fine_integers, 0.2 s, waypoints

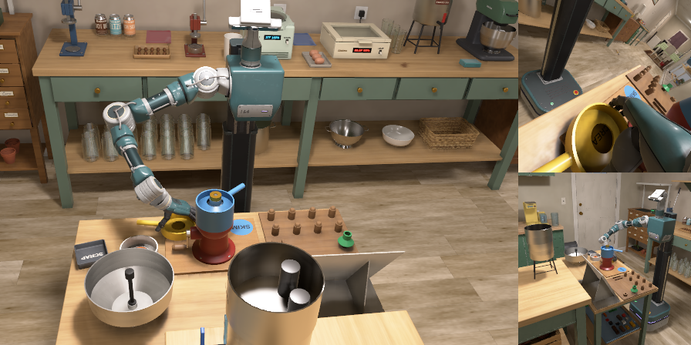R 396 -287 37, 0 0 -100, -36 93 0, 96, tips 15 -29 113, 21 120 115, 4 118 119, -12 114 117, -28 107 101. Base. Camera 1783 -324 1209, -81 18 -56, 17 98 8
39640,-28688,3712,-5696,30842,30,9600,1519,-2946,11279,2108,11993,11513,394,11806,11877,-1229,11382,11733,-2793,10674,10063,0,0,0

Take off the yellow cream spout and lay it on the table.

39641,-28673,3848,-5686,30841,17,9600,1519,-3146,11079,2081,12258,11286,397,12315,11496,-1229,12282,11133,-2848,11749,9155,2,6,1
